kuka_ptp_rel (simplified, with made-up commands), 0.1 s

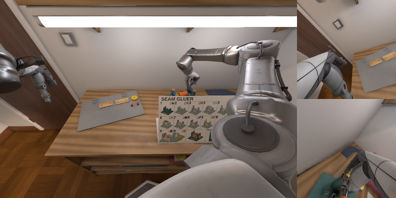R joints 67 86 -85 75 -111 84 -65, 544 -668 147, 1 0 -100, -28 -96 0, 3, tips 17 38 132, 17 67 134, 7 48 68, -11 47 60. L joints 75 57 -53 124 61 -95 77, 635 150 361, 0 0 -100, -100 0 0, 104, tips 9 10 133, 25 -112 135, 6 -113 135, -11 -113 131. Torso joints 747. Base. Head -30 44. Camera 128 -44 649, 62 -36 -70, -50 -86 0

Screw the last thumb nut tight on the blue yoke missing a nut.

R: PTP_REL {A1 0.00, A2 -0.04, A3 0.00, A4 -0.06, A5 0.00, A6 0.00, A7 -0.02}
R: GRIP(0.0)
R: SET_thumb({thumb_x -2.0, thumb_y -19.0, thumb_z 7.0})
R: SET_index({index_x -3.1, index_y 20.0, index_z 8.0})
L: PTP_REL {A1 0.00, A2 -0.02, A3 -0.01, A4 -0.05, A5 -0.01, A6 0.02, A7 -0.03}
